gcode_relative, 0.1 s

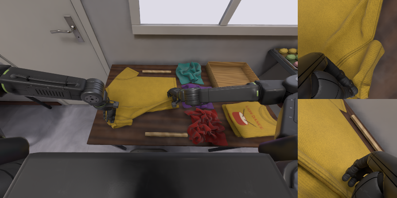R 453 -139 781, 4 1 -100, 93 36 5, 33, tips 13 17 105, 18 62 105, 3 62 106, -11 63 102, -23 64 92. L 290 185 832, -64 7 -77, -76 8 64, 0, tips 11 -40 104, 18 -39 104, 5 -47 108, -11 -38 102, -23 -40 91. Base. Head 0 58. Camera 122 0 1310, 53 0 -85, 0 -100 0

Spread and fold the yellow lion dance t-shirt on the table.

T1 G91 G1 X0.0 Y0.0 Z0.0 A0.0 B0.0 C0.0 S22.7
T2 G91 G1 X0.0 Y0.0 Z0.0 A0.0 B0.0 C0.0 S0.4
